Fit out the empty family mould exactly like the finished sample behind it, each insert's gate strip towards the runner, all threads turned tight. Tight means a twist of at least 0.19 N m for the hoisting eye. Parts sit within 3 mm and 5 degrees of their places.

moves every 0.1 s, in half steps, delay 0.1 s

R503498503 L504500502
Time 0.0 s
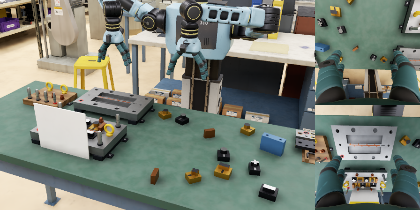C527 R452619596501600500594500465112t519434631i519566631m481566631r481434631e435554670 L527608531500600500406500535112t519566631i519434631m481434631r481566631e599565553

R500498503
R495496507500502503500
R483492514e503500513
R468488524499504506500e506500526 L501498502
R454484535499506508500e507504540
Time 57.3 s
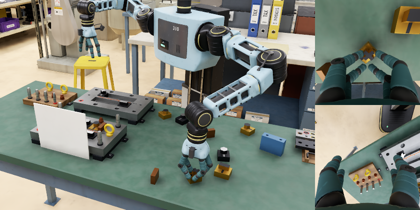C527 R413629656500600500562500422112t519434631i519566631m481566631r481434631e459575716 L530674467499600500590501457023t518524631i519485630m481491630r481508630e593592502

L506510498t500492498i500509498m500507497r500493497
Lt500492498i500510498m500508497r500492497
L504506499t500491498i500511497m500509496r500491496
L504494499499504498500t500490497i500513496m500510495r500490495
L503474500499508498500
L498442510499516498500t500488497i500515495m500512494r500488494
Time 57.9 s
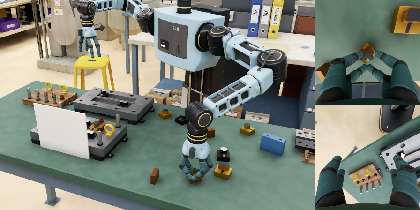C527 R413628655500600500562500422112t519434631i519566631m481566631r481434631e459575716 L530673467500600500590500457018t519521630i519487629m481493629r481505629e593592502

L486406524499524498500t500493498i500511496m500511495r500489495
L471390550499534498500t500492498i500512495m500513494r500487494
L451394579500544497500t500491497i500514494m500514493r500486493
L436420605500552497500t500490497i500515493m500516492r500485492
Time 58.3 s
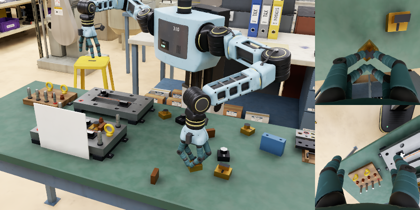C527 R414628655500600500562500422112t519434631i519566631m481566631r481434631e459575716 L527660471500600499583499445012t519519630i519490629m481494629r481505629e595590503

L424452622502558496500t500489496i500516492m500517491r500483491
L419476629502562496500i500517491m500518490r500482490
L419492631502564496500t500488496i500519491m500519490r500481490e435506468
L420496633502566496500t500487495i500520490m500520489r500480489
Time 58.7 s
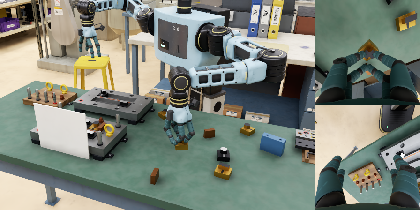C527 R413628655500600500562500422112t519434631i519566631m481566631r481434631e459575716 L516653489502600499562498422012t519518630i519490630m481494629r481504629e591590501

L422498632500568497500t500486495i500521489m500521488r500479488
L422498632500570497500i500522488m500522487r500478487
L422500629500572497500t500485494i500523487m500523486r500477486
L422500629500572497500t500484494i500524486m500524485r500476485
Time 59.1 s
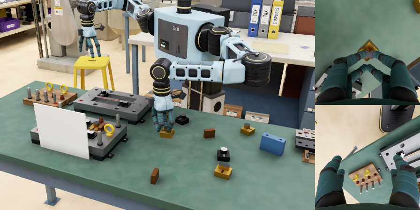C527 R413628655500600500562500422112t519434631i519566631m481566631r481434631e459575717 L501653513504600497524496403011t519518630i519491630m481494629r481504629e573593495

L424500628500572497500t500483493i500525485m500525484r500475484
L424498628502572499500i500526484m500526483r500474483
L424498628502572499500t500482492i500527483m500527482r500473482e356508517
L424500628502572499500t500481492i500528482m500528481r500473481
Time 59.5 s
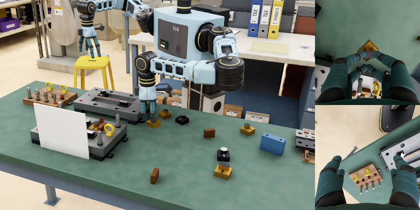C527 R413628655500600500562500422112t519434631i519566631m481566631r481434631e459575716 L490653530504600495489496401011t519518630i519491630m481494629r481504629e556595494

L424500628499572498500t500481491i500529481m500529480r500472480
L422500629499570498500t500480491i500530480m500530479r500471479
L422500629498568501500t500479491i500531479m500531478r500470478
L421498630498566501500
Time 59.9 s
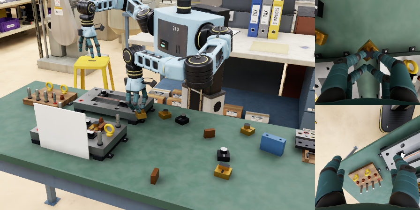C527 R413628655500600500562500422112t519434631i519566631m481566631r481434631e459575717 L477654551504600493452496412010t519517629i519491630m481494629r481504629e533596500

L422498632498564501500
L420498633498562501500
L419500634500558503500
L419506631500554503500
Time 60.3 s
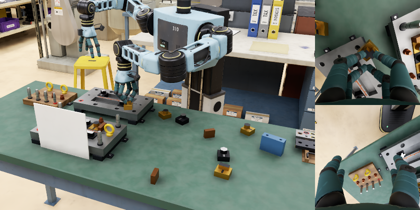C527 R413628655500600500562500422112t519434631i519566631m481566631r481434631e459575717 L462654574501600491422495438010t519517629i519491630m481494629r481504629e508597519

L424518628501548502500
L437528606501538502500
L457538577503528503500
L477538548503518503500
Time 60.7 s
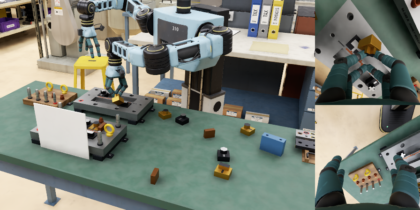C527 R413628655500600500562500422112t519434631i519566631m481566631r481434631e459575716 L452657590500600490410496456009t519518630i519492629m481494629r481504629e499597533

hold
L499514506t500487494i500517488m500530479r500472479
L500506497t500487494i500515490m500528481r500474481
Lt500503504i500486508m500495502r500507502
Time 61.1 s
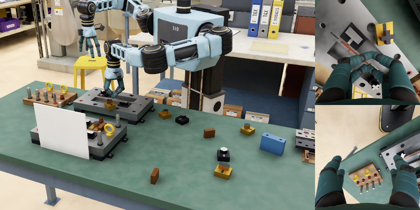C527 R413628655500600500562500422112t519434631i519566631m481566631r481434631e459575717 L450661595499600491408495462000t519510628i519503623m481494629r481504629e497599539

Lt500502503
L503500500t500500502
Lt500500501
Lt500498500
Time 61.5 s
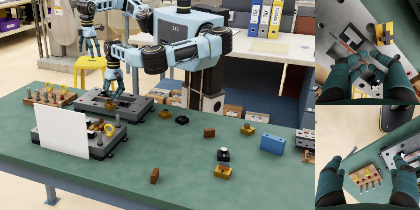C527 R413629655500600500562500422112t519434631i519566631m481566631r481434631e459575717 L450662595498600491408495462005t519512631i519491631m481490631r481510631e497599539

Lt500501500i500496500m500497500r500504500
L502494499500508500500t500513500i500485500m500486500r500515500
L503486500500518500500m500486500r500514500
L503474497502540499500
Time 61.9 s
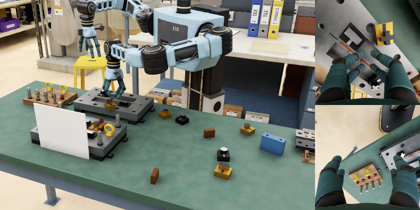C527 R413628655500600500562500422112t519434631i519566631m481566631r481434631e459575717 L450661595498600491407495463019t519518631i519483631m481483631r481517631e497599539

L505464496503564500500
L504458492504590499500
L504454489504608499500
L504456483505618496500
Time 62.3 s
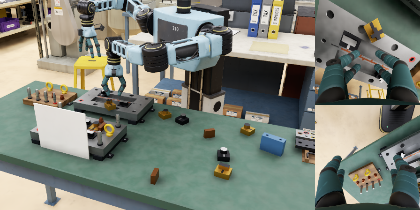C527 R413628655500600500562500422112t519434631i519566631m481566631r481434631e459575716 L450655594495600495400496506033t519525631i519475631m481475631r481525631e498595535

L505460478503622495500
L506468472502624496500
L506474466502624496500
L507482461501624494500
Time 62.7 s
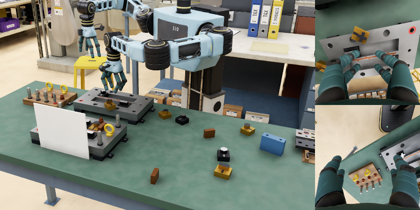C527 R413628655500600500562500422112t519434631i519566631m481566631r481434631e459575716 L450650591496600499421497561033t519525631i519475631m481475631r481525631e499593532

L506490456501624494500
L506494454499620496500
L505498452499614496500
L506498456499596496500
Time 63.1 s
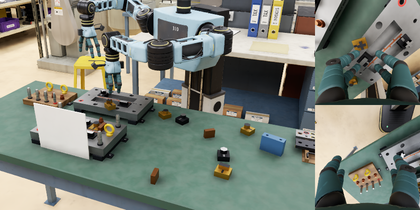C527 R413628655500600500562500422112t519434631i519566631m481566631r481434631e459575717 L451648584498600501477499597033t519525631i519475631m481475631r481525631e502591527

L505498462497574497500
L504498473499546498500
hold
L505500493500510500500
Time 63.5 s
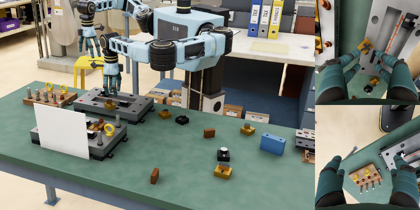C527 R413628655500600500562500422112t519434631i519566631m481566631r481434631e459575717 L451648578500600500516499599033t519525631i519475631m481475631r481525631e504590524

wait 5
L504498499
hold
hold
hold
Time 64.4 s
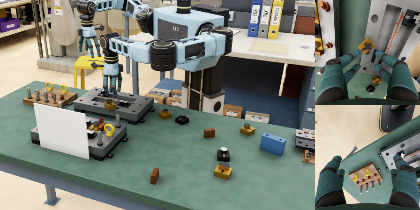C527 R413628655500600500562500422112t519434631i519566631m481566631r481434631e459575717 L451648578500600500519499598033t519525631i519475631m481475631r481525631e505590523

L502514499
L500532500
L498550501
L498558501
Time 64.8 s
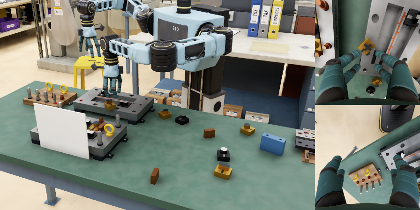C527 R413628655500600500562500422112t519434631i519566631m481566631r481434631e459575717 L451651578501600500518500598033t519525631i519475631m481475631r481525631e505591523

L501554502500502500500
L503542500
L504526502
hold
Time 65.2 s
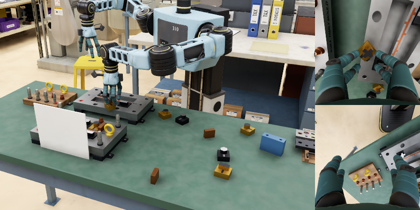C527 R413628655500600500562500422112t519434631i519566631m481566631r481434631e459575717 L451659578501600500519500598033t519525631i519475631m481475631r481525631e504595524

L503504500
hold
hold
Lt500488500i500512500m500512500r500488500
hold
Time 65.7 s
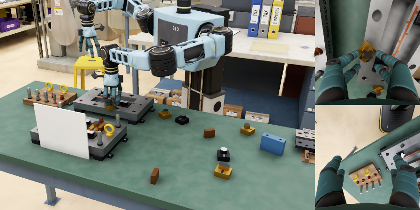C527 R413628655500600500562500422112t519434631i519566631m481566631r481434631e459575717 L451660578501600500519500598030t519523631i519476631m481477631r481523631e504596524

Lt500488500i500512500m500513500r500487500
Lt500496498i500505498m500505498r500495498
Lt500496497i500506496m500504497r500496497
Lt500491497i500513495m500510496r500490496
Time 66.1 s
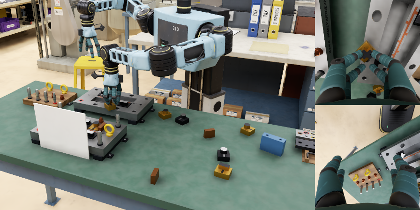C527 R413628655500600500562500422112t519434631i519566631m481566631r481434631e459575716 L451660578501600500519500598015t519515631i519483631m481488631r481512631e504596524

L503498500t500489497i500513496m500510496r500490496
L503494500i500514496m500510497r500490497
L503488500500492500500t500490496i500516494m500507497r500493497
L503480500500482500500t500490496i500517494m500508497r500492497
